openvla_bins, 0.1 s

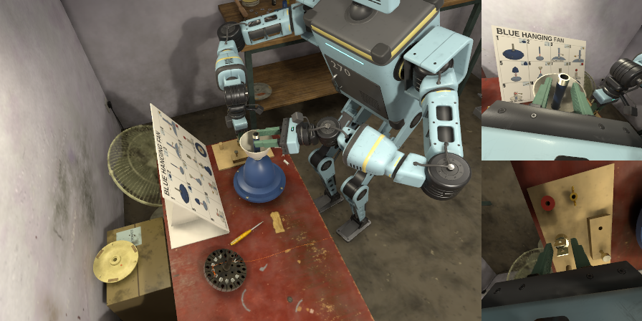R -2 -89 1344, 9 67 74, 26 70 -67, 36. L 58 -68 1047, -94 7 33, 18 -74 65, 38. Camera 1733, -9 -67 -74

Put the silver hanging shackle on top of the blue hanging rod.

128 128 128 128 128 128 82 126 129 129 128 128 128 88
